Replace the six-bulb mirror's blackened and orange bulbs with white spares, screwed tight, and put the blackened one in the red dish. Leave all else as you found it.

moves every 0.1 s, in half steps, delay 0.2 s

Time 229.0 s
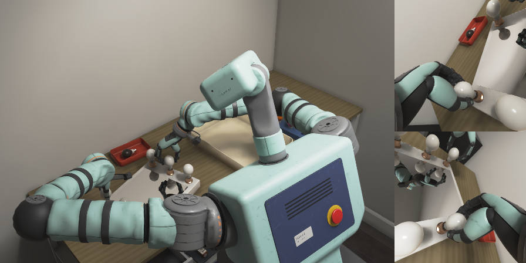C536 R468724521501600500400501501029t511518604i517560606m504559605e563676535 L420724484500600498531499405028t512481604i518439605m503440605e414653394

R502496497502582501500 L500494500502582501500
R501496498501586503500 L500494500503586499500
R499496497500596500500 L501496498501596498500
R499496497500606500500 L501496498501606498500
R500496496503610499500 L501494498501610498500
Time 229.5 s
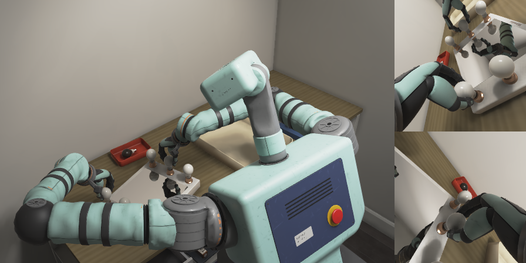C536 R468724521500600499430500572029t512518605i517560606m504559605e556674533 L420724484499600499453499412028t513481604i518439606m503440605e413655394

R500496496503604499500t502509499i500493499m500499500e415464450 L503494499500602500500t501493499i500507499m500504499
R501494498503574499500t501503500i500498500 L503496499500572500500t500498500i500502500m500501500
R501494498503542499500t501499500i500501500m500501500 L503494499499540502500t500501500i500499500m500499500
R501494498502518501500t501499500i500501500 L501494498499518502500i500498500m500498500
Rt501498500i500502500m500502500 Lt500501500i500498500m500498500
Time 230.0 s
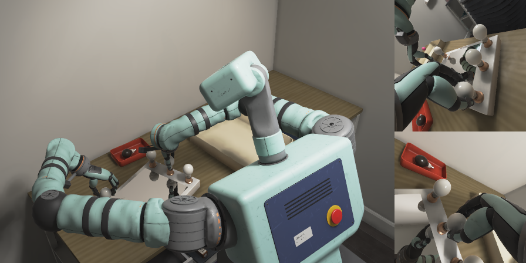C536 R468724521500600500510500600031t510517605i517561606m503560605e536667521 L420723484500600500402500478031t512482605i518438606m503440606e415665413

Rt501497500i500502500m500502500 L504496498t500502500i500498500m500497500
Rt501494500i500506500m500506500 Lt500506500i500495500m500494500
Rt501495500m500507500 Lt500506500
Rm500505500
Rm500502500
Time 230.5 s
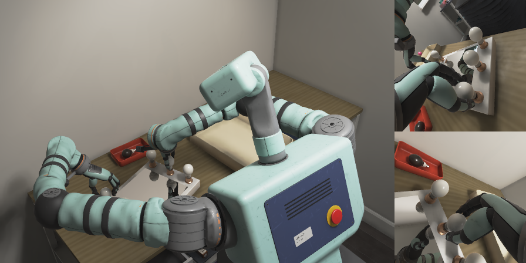C536 R467724521500600500512500599042t512512605i517567606m503566605e535666521 L420723484500600500402500481041t512487605i518433606m503433606e415665413

R503498499500498500500 L503496499500498500500
R503496499500488500500 L503496499500486500500
R503496499500470500500 L502496501500468500500e497510479
R503498499500434500500 L501496498499434502500
R504498500500404500500 L501496498499404502500
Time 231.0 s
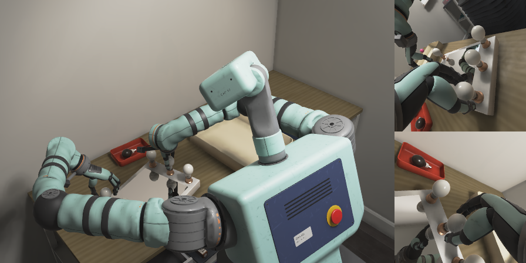C536 R467724521500600500505500600045t512510605i517568606m503568605e536667522 L420723484500600500404500473044t512489605i518432606m503432606e414665412

R506496499500392500500 L503496499502392501500
R503496499500392500500e579522537 L503496499502392501500
R503496499499400502500 L501496498502400501500
R503496499499406502500 L504496498503408499500
R502498501499410502500 L504498498503412499500
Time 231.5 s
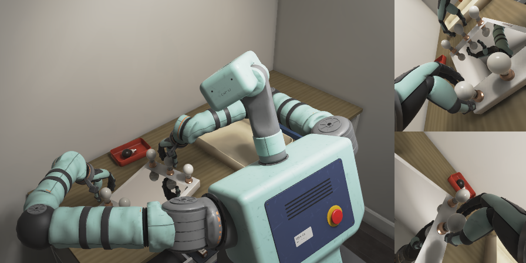C536 R468724521501600500419500559045t512510605i517568606m503568605e557674533 L419724484499600498469498405044t512489605i518432606m503432606e413657393

R502498501499412502500 L503496499502412501500
R502496501497410501500 L502496501502408501500e498502525
R502496501497402501500 L501494503502400501500
R502496501499394502500 L502494501502392501500
R503496499499390502500 L500494500502388501500
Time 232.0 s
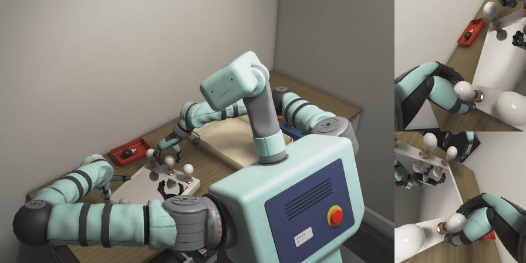C536 R468724521501600500401501486045t512510605i517568606m503568605e563676535 L420724484500600499544499410044t512489605i518432606m503432606e413655393

R502496497500388500500 L500496500499390502500
R500496496500388500500 L503496499499390502500e518498605
R502496497500398500500t501503499i500497499m500497500 L503496499499396502500t501495500i500503500m500504500e525482602
R502494497500428500500t501509499i500491499m500491500 L503494499499426502500t501489500i500509500m500510500
R504496498500462500500t501512500i500488500m500488500 L503496499497462501500t500486500i500513500m500513500e519474548
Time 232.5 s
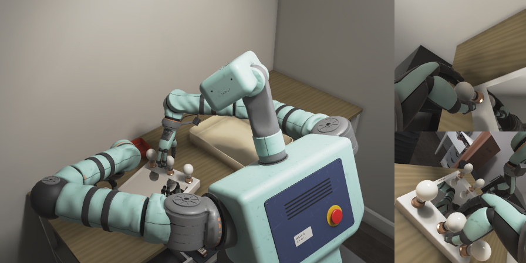C536 R467724521500600500461500408045t512510605i517568606m503568605e547679527 L420724484501600501600500491044t512489605i518432606m503432606e415657413

R504496498503494499500t500511500i500488500m500488500e485506483 L501494498497494501500t500488499i500513499m500512499
R504496498503526499500t500499500i500499500m500501500 L501494498499526502500t501491497i499505498m500500498
R506498499503566499500t501512497i500492497m500499498 L503498499499566502500t502478493i499511496m501503497
R504498500503596499500t503525492i500485495m500495497 L503496499498596499500t503467487i499518493m501507496
R504496500500608500500t504531488i499480493m500491496 L502494497500608500500t503469488e483508413
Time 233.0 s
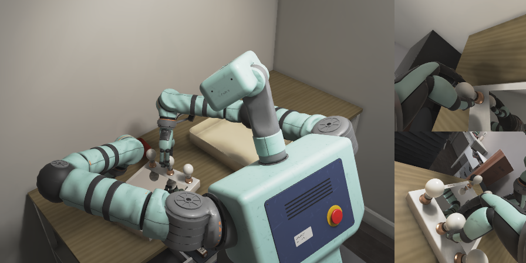C536 R467724521500600501461501408031t512517605i518561606m503560605e544680525 L420724484500600500600500492029t513482605i518440605m503441605e416653417

R504496498499612502500t504529489 L499494497502612501500t503468488i499521493m501511497
R504496498501612503500t504530489i499477493m501489497 L499492497502612501500i498521493
R502494497501608503500 L501494498500610500500
R502494497500598504500 L501494498500600500500
R502494497498588503500 L499494497502588501500
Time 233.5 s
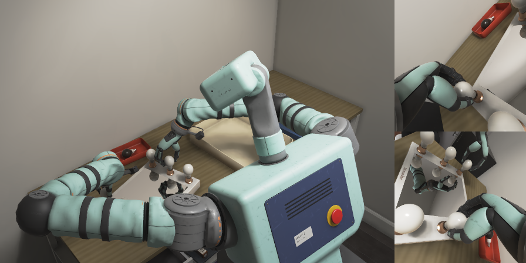C536 R468724521501600501403502475027t512520604i519560605m503558604e561681533 L420724484500600499554499416027t513480604i519440605m504441605e413653398

R502494497499582502500t506531488 L498494499502582501500
R501494498502582501500 L498494499502580501500
R501494498502584501500 L500494500501582498500
R501494498500592500500 L500494500501592498500
R499494497500602500500 L500494500501604498500
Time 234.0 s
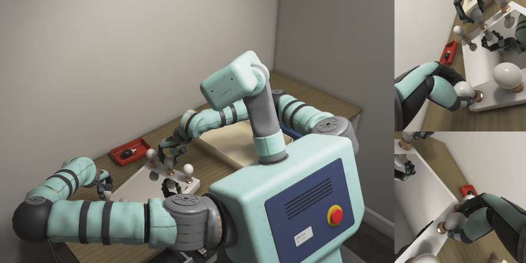C536 R468724521500600500416500554026t512519604i520559605m504558605e560677534 L420724484499600499476498403027t513480604i519440605m504440605e414653393

R499494497502608501500 L502494501501608498500
R499494497503610499500t506529489i497481493m500492497e413464451 L502494501501610498500t502472490i498520494
R501494498503586499500t503514497i498491498m500496499 L502492501501588498500t501487497i499509498m500505499
R501492498503554499500t501500500i501500500m501500500 L502492501503554499500t501500500i500499500m500499500
R501492498502518501500t501499500i501501500m501501500 L503492499502518501500t500501500e505520522
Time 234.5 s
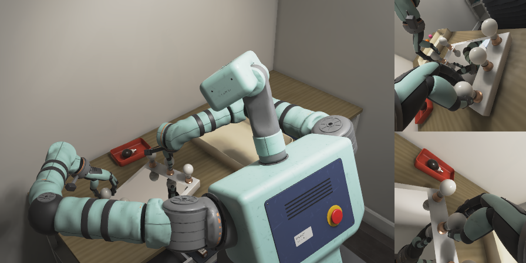C536 R468724521500600499494501600027t511519604i519559605m503558605e541673525 L419724484500600499407499464027t513480604i519440605m503440606e414663407

R501494498502488501500t501499500i501502500m500501500 L503494499500488500500t499501500i500499500m500498500
R501496498500452500500t501499500i500502500m500502500 L504496498500450500500t499502500i500499500m500498500
R501496498500414500500t501497500i500504500m500503500 L503496499500414500500t500503500i500497500m500496500
R504496498500394500500t502492500i499508500m500510500 L503494499500394500500t500509499i499492499m500493499
R506496499500390500500t501494500i498506500e581524540 L501496498502390501500t500507500i499494500m500495500
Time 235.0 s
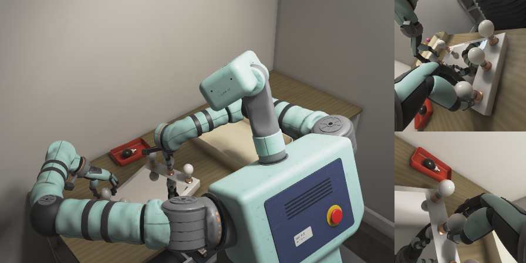C536 R467724521500600500474500596034t511515604i520562606m504561605e543674526 L419724484500600499417499445034t513483605i519436606m503437606e413665404

R503496499499398502500t501497500m500505500 L501496498502398501500i499498500m500497500
R502498501499408502500 L503496499503408499500t500501500
R502498501499412502500m500499500 L506496499503414499500
R503496499497412501500i499500500 L506496499501414498500
R503496499497414501500 L503496499500412500500e499496516
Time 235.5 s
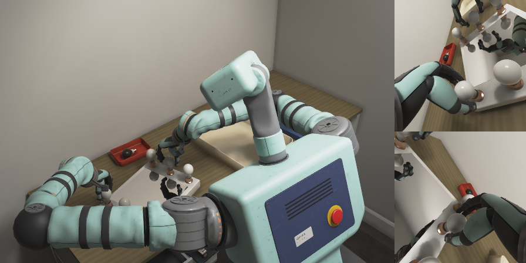C536 R468724521501600501410500544046t512510604i518568606m504569606e559677533 L419724484499600499486499401046t513490605i518432606m503432606e413657392

R503496499499408502500 L502494501502406501500
R503498502500398500500 L499494502502396501500
R502496501500390500500 L499494502502388501500
R501496498499388502500 L500496500501388503500
R499496497499390502500 L503496499499390502500e513504601
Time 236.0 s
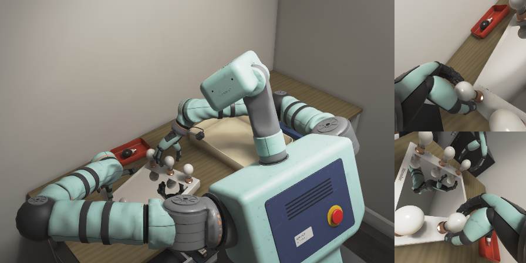C536 R468724521501600501409501458045t512510604i518568606m504568606e562679534 L420724484501600500569499428045t513490604i518432606m503432606e413656397

R502496497500390500500t500501500m500499500 L503496499499390502500t500499500m500501500e523486608
R503494495500410500500t500506500i500494500m500493500 L503494499498410503500t500494500i500506500m500507500
R503494495500442500500t500512500i500488500m500488500 L503494499497444501500t500488500i500512500m500512500e522476562
R505496496503472499500t500512500i500487500m500487500 L504496498497472501500t499488500i500512500m500513500e516476539
R504496498503490499500t500511500i500493500m500492500 L503494499499490502500t499489500i500509500m500506500
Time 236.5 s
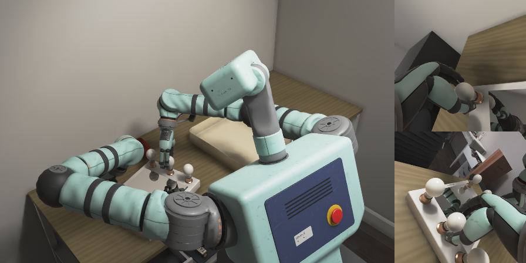C536 R467724521499600499483499401035t512515604i518563606m504562606e537677520 L420724484500600500599500514034t513485605i518437606m503438606e418653422

Rt501500500i500496499m500499499 Lt500494498i499506498m500503498
Rt501513496i500488496m500496497 Lt502482495i499513496m501507497
R506496499t502525491i499480493m500492496 Lt503470489i499520493m501511495
R506496499503506499500t503532488i499477492m500489496 L504496498500506500500t503468488i499521493
R506494499500516500500 L504496498500514500500t503467487i499522492m500513495
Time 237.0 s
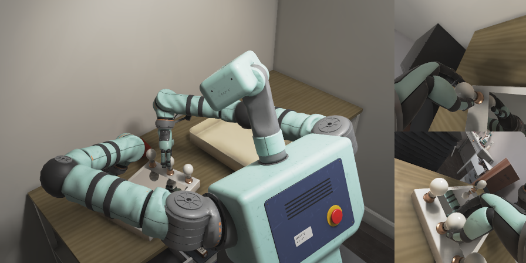C536 R467724521500600500488500401028t513518605i518559606m503558605e535676519 L419724484500600500598500519028t513482605i518441606m503441606e419651424

R504492498500530500500t504531488i499476491m501489496 L501494498500528500500t503468488
R504494498500542500500 L501494498500542500500
R504494498502540501500 L501494498500540500500
R504492498501528503500 L501496498500528500500
R504492498499520502500 L503494499502520501500
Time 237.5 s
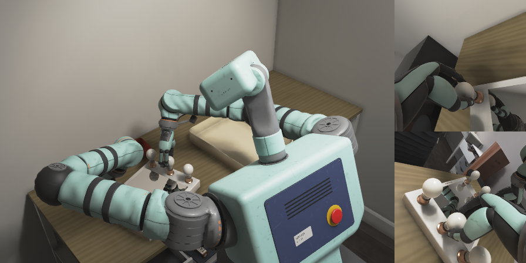C536 R467724521501600500464500407026t512519604i516559605m503557605e542679524 L420724484500600500600500495027t513482605i520442605m502442605e417652419

R504494498500518500500 L503494499502516501500
R504494498500516500500 L501496498500516500500
R504492498500516500500 L501494498500516500500
R504494498500526500500 L502494497500526500500
R504494498500540500500 L502496497499540502500
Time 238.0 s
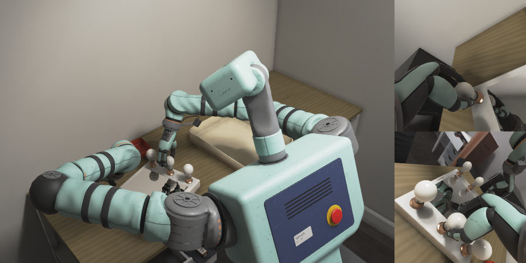C536 R467724521500600500446500416026t512519604i516558605m503556605e549680528 L419724484500600500597500475027t513482605i520442605m502442605e415654413

R504494498500548500500 L503496499499548502500
R504494498499550502500e534494517 L503496499500550500500
R504494498499550502500 L502496497501550498500
R504494498500550500500 L502494497502550501500
R504492498500550500500 L501494498502550501500e500494471
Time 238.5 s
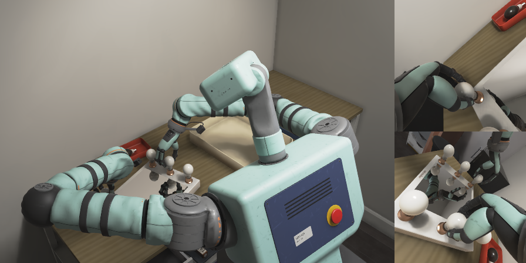C536 R467724521500600500418500442026t512519604i516558605m503556605e557680532 L420724484500600499580500441027t513482605i520442605m502442605e414654405

R504492498502552501500 L501496498500552500500
R504494498502552501500 L502494497500552500500
R502494497500550500500 L502496497500550500500
R502492497500550500500 L502496497500550500500
R502492497500550500500 L502496497500550500500
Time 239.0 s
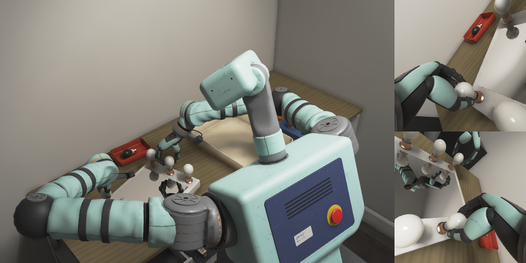C536 R467725521500600500401500487026t512519604i516558605m503556605e563676535 L420724484499600500543500410027t514481605i520442605m502442605e414653395

R502492497500552500500 L502496497498550499500
R502492497500552500500 L501496498498550499500
R502492497502550501500 L501494498500550500500
R502492497503550499500 L501494498501550498500
R501492498501552498500 L501496498501550498500
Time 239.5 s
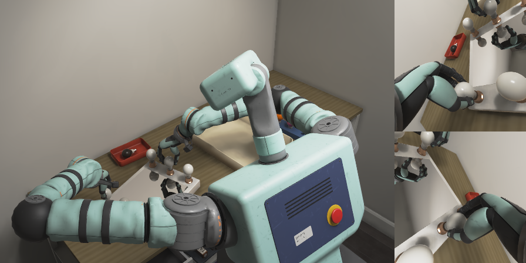C536 R468725521500600499406500534026t512519604i516558605m503557605e562674535 L420724484499600499497499400026t514481605i520442605m502442605e414652393

R501492498500552500500 L501496498500550500500
R502492497500550500500 L501494498500550500500t502468487i497523492m502512496
R499492497501550498500 L502494497500550500500
R499492497501552498500 L502494497500552500500e498522537
R502492497503552499500t503531488i501477492m500490497 L504494498498552499500t498469487i498524491
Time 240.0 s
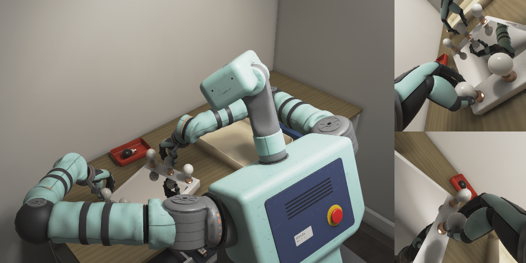C536 R468725521500600499432500573026t512519604i516558605m503556605e555674532 L419724484499600500452500412027t516481604i519441606m503442606e413656395

R501492498503542499500 L503494499498542499500
R501492498500528500500 L504494498500528500500
R501492498500520500500 L504494498500520500500
R501492498501518498500 L501494498498518499500t496469488
R501492498501518498500t508531488 L502494497498518499500
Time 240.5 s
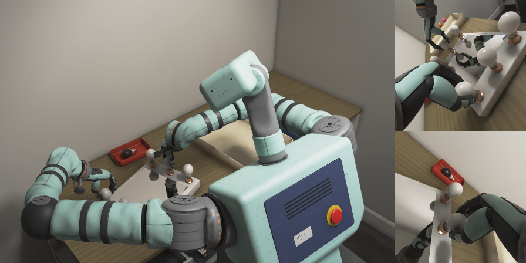C536 R468725521499600500463500593025t508519604i519558605m503557605e546672528 L420724484499600501424500435026t518480604i516440606m503442606e413660401

R502492497500516500500 L502494497499518502500t493469488
R504496498500500500500 L504496498500500500500
Rt509531488
Lt490469487
hold
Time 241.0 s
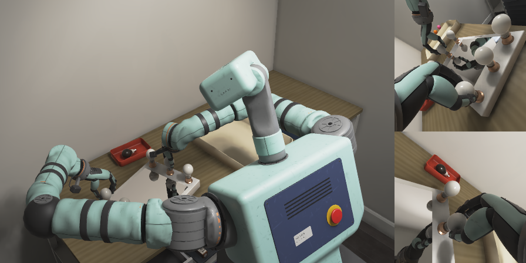C536 R468725521500600500471500596025t509519604i519558606m503557605e544671527 L419724484500600501419501441026t519480604i516440606m503443606e413661403

hold
R501494498500510500500t509531488 Lt494472489i501522492m501510496
R499492497500520500500 Lt495487497i501510498m501505499
R500492496498526499500 Lt500501500i500499500m500499500
R500490496500530500500
R500490496500532500500t510532487 Lt499501500i499498500m500498500
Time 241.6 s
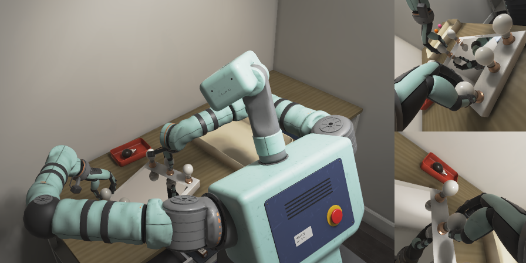C536 R468725521500600500480500598025t509519604i519558606m503557605e542671526 L420724484500600500419501441027t519481604i516440606m503443606e413661403

R499488494500534500500 Lt499501500i500498500m500498500
R500488496500534500500 Lt499503500i500496500m500496500
R500488496500530500500 Lt496508500i501493500m501492500
R500488496500520500500t512532487 Lt494507500i501496500
Lt495503500i501499500
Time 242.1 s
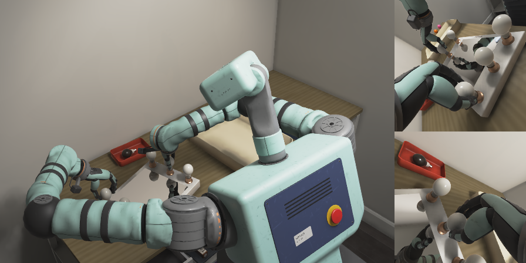C536 R468725521500600500512500599025t508520604i520558606m503558606e535667521 L420724484500600500419500442037t519486605i516434606m503437606e413661403

R499488497 Lm500499499
Rt514531487i497476491m501488495 Lt498499500
R504496498500500500500 Lt499499500i501500500
Rt515531487 L501496498t499499500
R501494498i494476490m501491496
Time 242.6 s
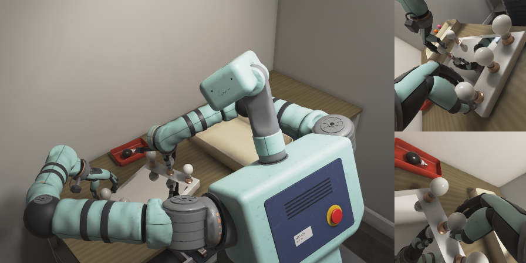C536 R468725521500600501514499599023t509521604i523557606m503556605e535667520 L420724484500600500419500442043t513489605i517433606m503433605e413661403

Ri493475489
Rt512527490i492476490m501493497
R497490498t505512497i495490497m500497499
R497488498500498500500t500499500i502500500m500501500
R495488497500496500500i499501500
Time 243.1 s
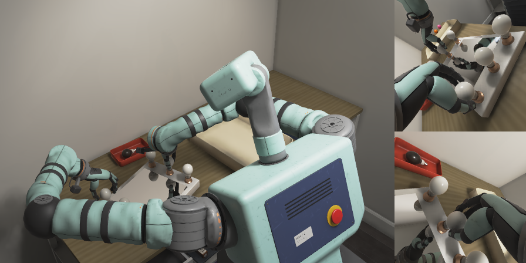C536 R468725521500600500514500599023t511521604i525557606m503555605e535667520 L419724484501600500419501442042t513488605i518433606m503433605e413661403

R498488496500492500500t500499500i501501500m500502500
R499490497500462500500t501498500i501501500m500501500
R500492500500422500500t501496499i500503499m500503499
R500494500500400500500t502492500i496508499m501509499
R503496499500396500500t502491501i493511499m501512499
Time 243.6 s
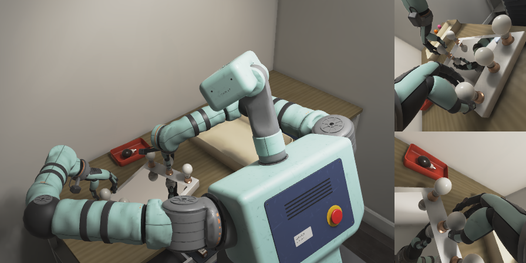C536 R467724520500600500493500600030t510518604i526562606m502560606e537668522 L419724484501600500419501442042t513488605i518433606m503433605e413661403

R503496499500396500500t502493501i496507500m502512499
R503496499499398502500t501503500i495497500m501499500e569514530
R504496500499428502500t501511500i497489500m501489500
R503496502499468502500t501514500i498488500
R503496499500492500500t500512500i500488500m500488500
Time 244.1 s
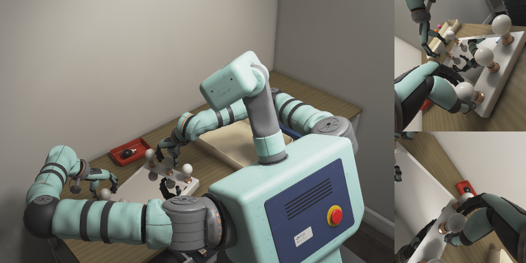C536 R467724520500600500413500550040t512514604i518566605m504567605e558675534 L420724484500600500419500442042t513488605i518433606m503433605e413662403

R503498499t500503500i500499500m500499500
Rt501509497i499493498m500497499
Rt502521492i499486495m500494497
Rt503529488i499479493m500490496
R503496499500508500500i499480494
R501496498500518500500t503529489i499479494m500488497
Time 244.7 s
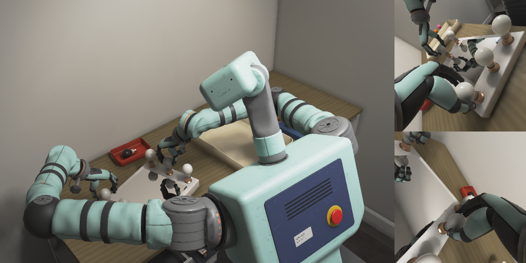C536 R467724521500600500411500546028t513521604i518561605m504562605e559675534 L419724484500600500419501442042t513488605i518433606m503433605e413662403

R500496500500526500500
R502496501500530500500
R504496500500532500500
R504496500500534500500
R503496502500534500500t509529489
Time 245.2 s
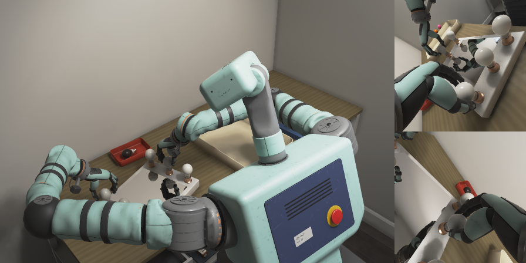C536 R467724520500600500422500563027t509521604i519560605m503562605e555675532 L419724484500600500419501442042t513488605i518433606m503433605e413662403

R503496502500534500500
R506496502502526501500t513529489m501487496
R504496500500488500500t516529489
hold
Rt517530488
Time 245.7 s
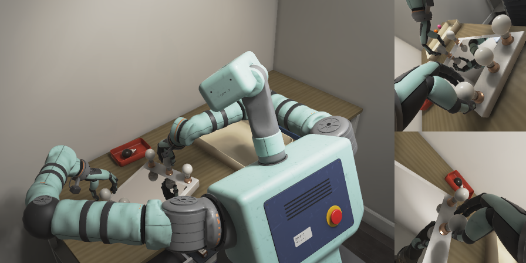C536 R466724520500600500438500579026t504522603i521558605m504562605e552675531 L419724484501600500419501442042t513488605i518433606m503433605e413661403

hold
hold
R504496500500512500500t516530487i496481493
R504496500500522500500
R506498502500528500500t518531487i496480493
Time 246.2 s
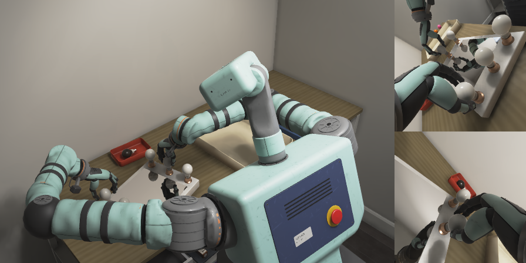C536 R467724520500600500433500574026t507521604i521559605m504562605e552675531 L419724484501600500419501442042t513488605i518433606m503433605e413661403

R506498502500532500500
R503496499500492500500
R502496497500480500500t520531487m499488496
hold
hold
